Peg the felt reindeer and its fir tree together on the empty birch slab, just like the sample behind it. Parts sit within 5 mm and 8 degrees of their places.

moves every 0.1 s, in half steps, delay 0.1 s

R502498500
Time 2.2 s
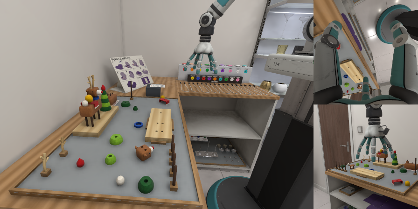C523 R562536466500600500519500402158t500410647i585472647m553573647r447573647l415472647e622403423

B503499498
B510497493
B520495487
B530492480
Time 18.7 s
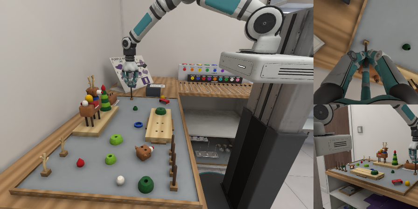C523 R454566485500600500448500415006t500490648i511497648m507509649r493509648l490497650e530445448

R507456495t500508494i488503492m492488491r507490492l513504489
R520440476t500510494i487504491m491487491r508489492l515505489
R539438451m491488492
R557446431i488504493r507490493
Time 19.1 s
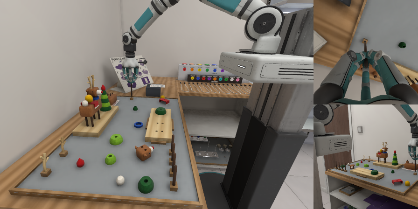C523 R457557482500600500448500415004t500491647i509497647m506508647r494508647l491497648e534434444

R566458422
R568468416
R568472414
R570474414
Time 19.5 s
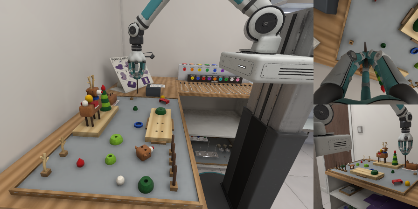C523 R469549467499600501448500415004t500491647i510497647m506508647r494508647l491497648e542422437

R570476414498500498500
R570476414
R568476414
R570480414
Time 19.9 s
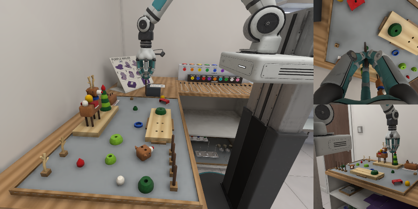C523 R484544448500600501448500415004t500491647i510497647m506508647r494508647l491497648e553410427

R570484416
R566494422
R557506431
R539522453
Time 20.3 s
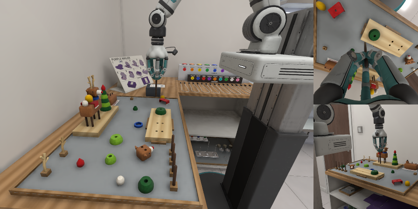C523 R500542428500600501448501415004t500491647i510497647m506508647r494508647l491497648e566402417

R520530478
R509522495
R504508500
hold
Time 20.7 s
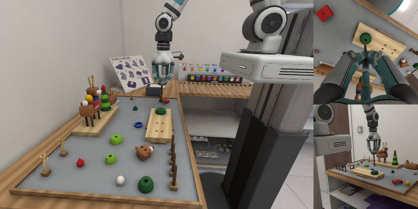C523 R504547423500600500448500415004t500491647i510497647m506508647r494508647l491497648e564402417

Rt500509495m492488491l515506490
R502502502
R500524504496500498500
R502542504492500497500
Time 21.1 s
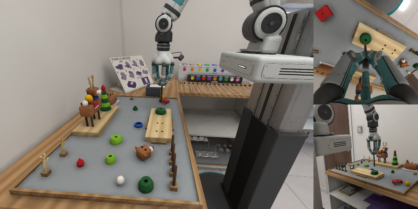C523 R504547423500600500448500415004t500491647i510497647m506508647r494508647l491497648e564403417

R502538504
R502520504
R502512502
R504512500
